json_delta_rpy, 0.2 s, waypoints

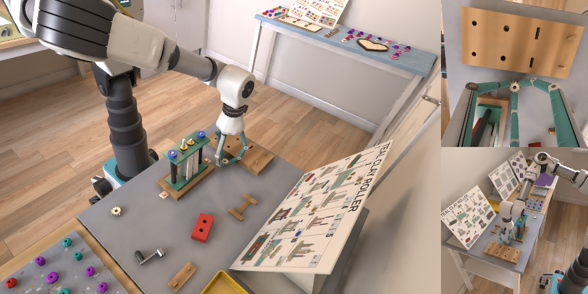R 523 41 21, 0 0 -100, 93 -36 0, 24, tips 0 -18 199, 16 9 199, -16 10 199. Base. Camera 835 -450 637, -41 60 -69, 76 64 10

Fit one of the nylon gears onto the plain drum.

{"arm": {"position": {"x": -0.2, "y": -1.8, "z": 53.7}, "rotation": {"roll": 0.0, "pitch": 0.0, "yaw": 0.2}, "grip": 0.05, "thumb": {"thumb_x": 0.0, "thumb_y": 6.1, "thumb_z": -1.6}, "index": {"index_x": -7.1, "index_y": -4.4, "index_z": -2.5}, "middle": {"middle_x": 7.6, "middle_y": -4.5, "middle_z": -2.4}}, "base": {"forward": 0.1, "left": 0.0, "turn_left": 0.0}}
